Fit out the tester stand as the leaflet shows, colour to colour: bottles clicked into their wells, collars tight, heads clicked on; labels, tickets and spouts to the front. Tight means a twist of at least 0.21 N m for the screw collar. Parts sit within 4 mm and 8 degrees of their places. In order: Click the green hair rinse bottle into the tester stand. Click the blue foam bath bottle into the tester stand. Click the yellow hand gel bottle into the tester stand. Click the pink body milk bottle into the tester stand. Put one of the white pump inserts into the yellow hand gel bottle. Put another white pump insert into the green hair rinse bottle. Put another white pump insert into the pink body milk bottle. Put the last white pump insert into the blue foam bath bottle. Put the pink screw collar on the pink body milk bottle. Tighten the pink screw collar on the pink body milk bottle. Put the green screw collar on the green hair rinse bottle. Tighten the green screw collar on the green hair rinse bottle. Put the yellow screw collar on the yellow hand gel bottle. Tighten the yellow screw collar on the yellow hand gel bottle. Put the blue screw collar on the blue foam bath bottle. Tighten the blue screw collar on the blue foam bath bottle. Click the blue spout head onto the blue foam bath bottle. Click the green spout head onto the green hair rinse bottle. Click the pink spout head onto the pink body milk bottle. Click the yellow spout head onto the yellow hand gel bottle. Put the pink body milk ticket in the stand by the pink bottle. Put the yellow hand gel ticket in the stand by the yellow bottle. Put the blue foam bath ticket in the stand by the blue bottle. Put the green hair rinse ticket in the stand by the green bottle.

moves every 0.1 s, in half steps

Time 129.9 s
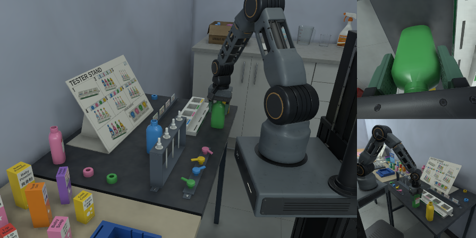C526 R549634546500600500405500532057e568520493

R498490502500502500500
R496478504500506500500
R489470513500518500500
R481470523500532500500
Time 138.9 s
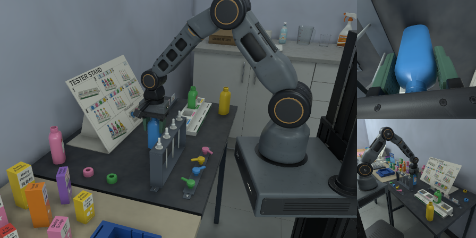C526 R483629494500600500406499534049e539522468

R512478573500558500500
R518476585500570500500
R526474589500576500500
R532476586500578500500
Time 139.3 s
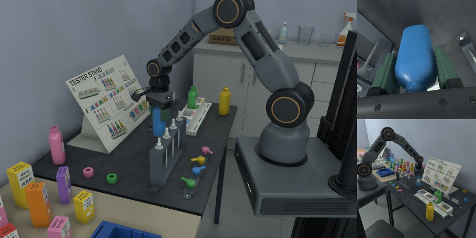C526 R487625512499600500434500575049e542522474

R538478582500578500500
R544482578500578500500
R552486575500578500500
R559490569502576498500
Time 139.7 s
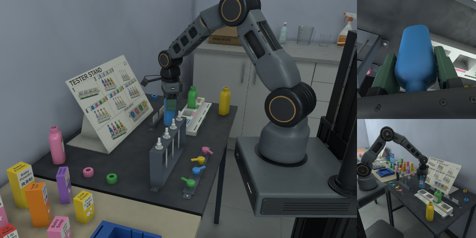C526 R497621528499600500485500599049e548521481

R563494561502572498500
R561498553500566500500
R546502538500548500500
R529506523500530500500
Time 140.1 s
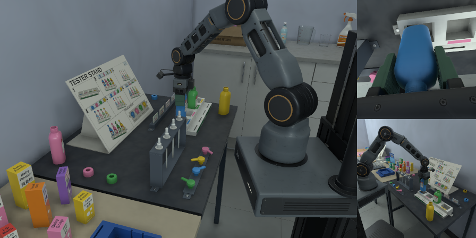C526 R508621537499600500526500597050e553521485

R511506511
hold
hold
hold
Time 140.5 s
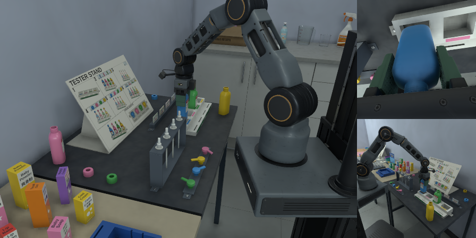C526 R509622538499600500529500596055e553521486

R502508498500500502500
R506518496
R506530498500500502500
R502536500
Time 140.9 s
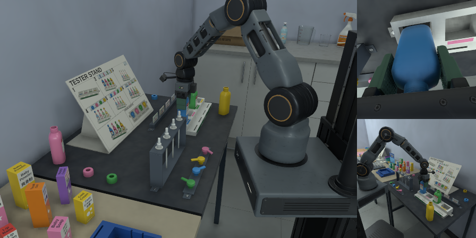C526 R510625538498600500529500596057e553522487

R500536498
R500532498
R500526498
R500522500
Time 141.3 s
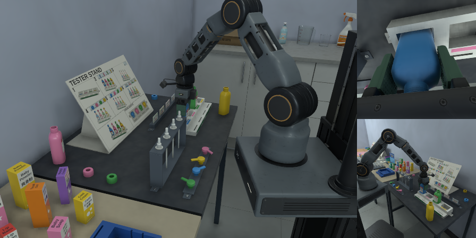C526 R510632538498600501529500596057e551525489

R500520500
R500520498
R500520498500500500500
R502518498
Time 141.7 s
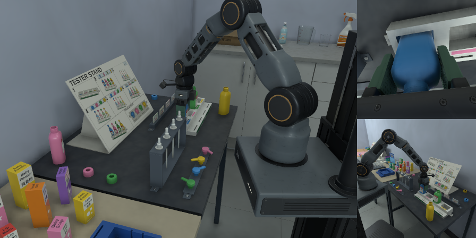C526 R509633538497600501529500596057e550525490

R504508496
R504500496
R504498496
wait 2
R500498500500500500500
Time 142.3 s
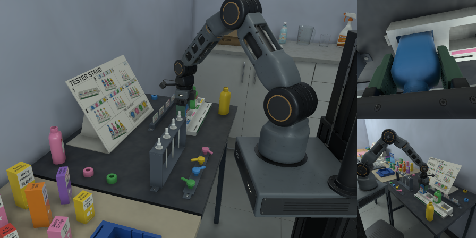C526 R509633538497600501529500596057e551525489

hold
hold
hold
R502500500500500500513
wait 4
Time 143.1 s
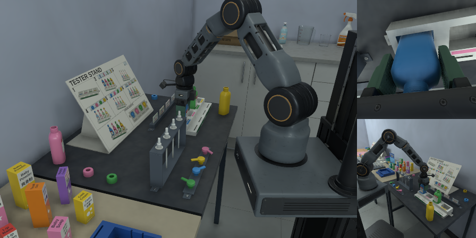C526 R510633538497600501529500596064e551525489

R500498500
R500492498
R502474498498500500500
R502454498
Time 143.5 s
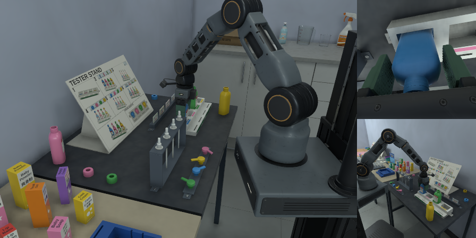C526 R510630538497600501529500596070e551524489

R500438500
R500440498
R500464500
hold
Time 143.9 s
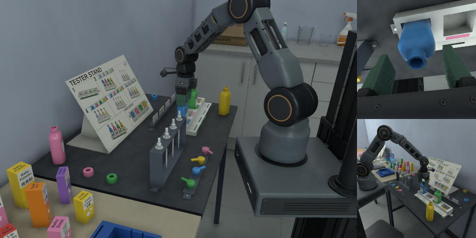C526 R510619538497600501529500596070e555520484

hold
hold
hold
R500498500
R500486500e500486500
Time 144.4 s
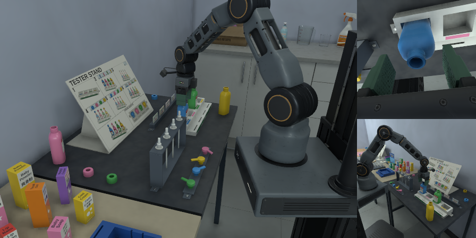C526 R510620538497600500529500596070e555520485

R500470500e500470500
R500462500e500460500
R500470500e500468500
R500484500e500482500
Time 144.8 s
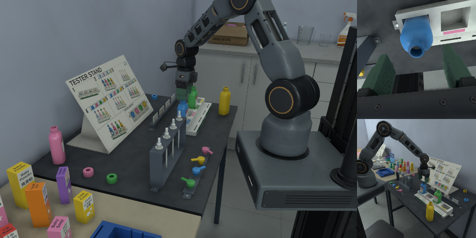C526 R510613538497600500529500596070e555513485

hold
hold
hold
hold
B500500499
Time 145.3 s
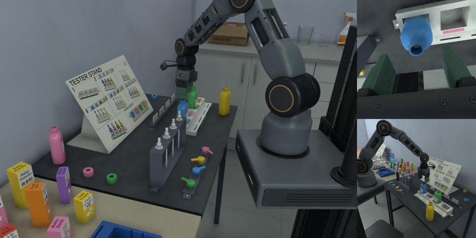C526 R510612538497600500529500596070e555513485

B500500494
B499500487
B499500478
B498500470
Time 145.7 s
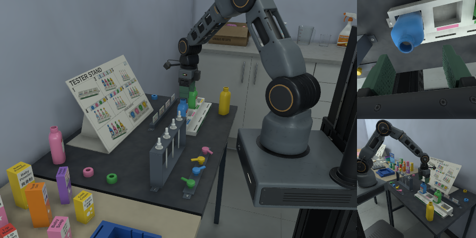C526 R513612541497600501532500595070e556513486

B498500463
B497500457
R502500500 B497500451
B497500445
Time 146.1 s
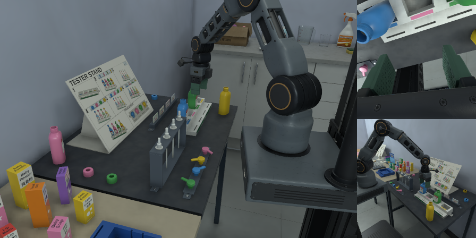C526 R529612552498600501545500589070e562513491

B497500439
R500500502 B496500434
B495500429
B495500424
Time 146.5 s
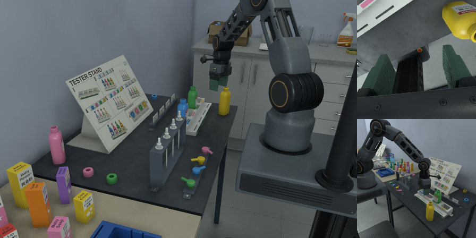C526 R552612564498600501562500579070e573513497

B495500420
R500500500 B495500417
B495500415
B495501412
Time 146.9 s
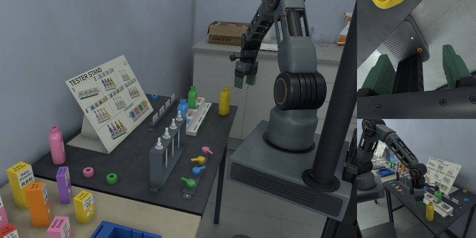C526 R583612572498600502579500562070e587513502

B495501411
B495501411
B495501412
B495501412
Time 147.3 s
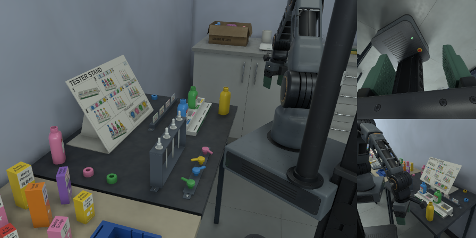C526 R617612572499600502592500540070e603513503

B495501414
B495501417
B495500420
B495500423
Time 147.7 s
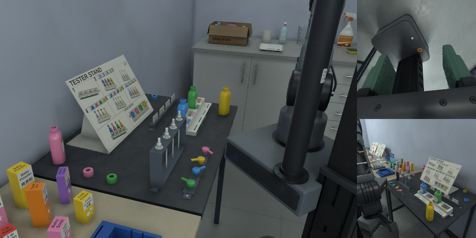C526 R648612564499600502599500517070e619513500

B495500427
B496500432
B496500437
B497500442
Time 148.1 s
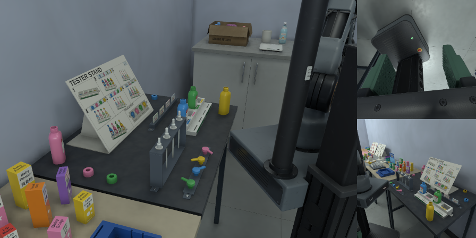C526 R671612552500600503600500498070e631513495

B497500449
R498500500 B498500456
B498500463
B498500469
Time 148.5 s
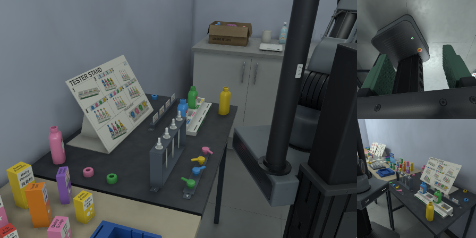C526 R683612543500600503599500486070e638513491

B498500477
B499500484
R498500502 B500500492
B501500500
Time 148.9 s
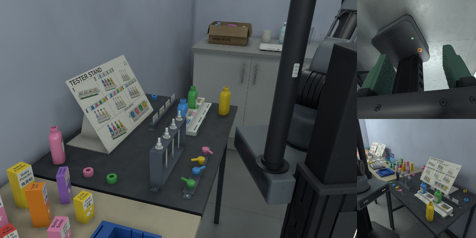C526 R689612539500600503598500481070e641513489

B503500509
B507500519
B511500529
R498500502 B515501538
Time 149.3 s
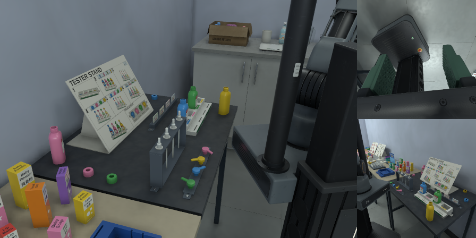C526 R684612545500600503599500486070e638513493

R498500502 B518501546
B522501553
B524501559
B527502567
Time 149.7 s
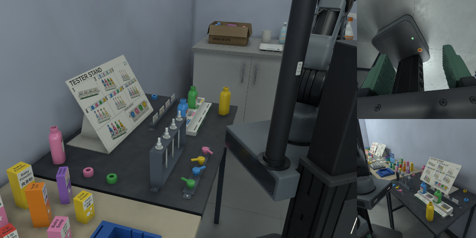C526 R662612566499600503600500503070e628513505

R498500500 B529502573
B532502576
B533503579
B534503584
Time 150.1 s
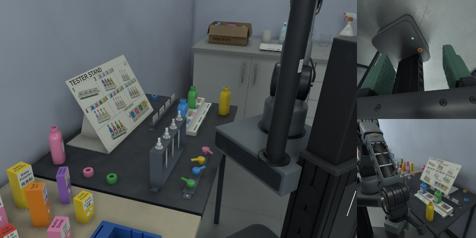C526 R629613588499600502597500526070e610513520

R498498500 B534503585
B535503583
B535503584
R500500500 B534503583
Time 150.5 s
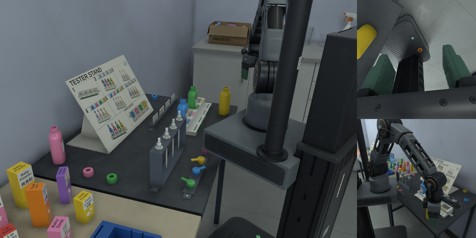C526 R593612601498600502589500546070e587512532

B533503581
B532503577
B530502573
B528502567
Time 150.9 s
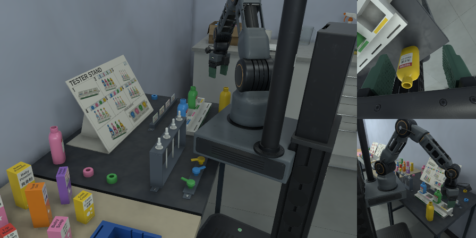C526 R549612607498600502574500567070e563513538

B525502561
B523502555
R502500500 B519502547
B516501539
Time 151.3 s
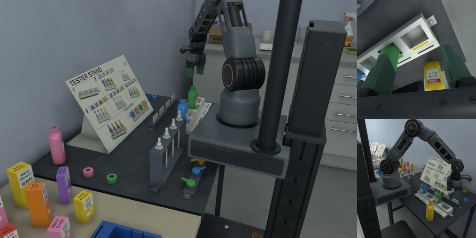C526 R523612605498600501563500577070e545513539

B513501531
B509501523
B505501514
R504500500
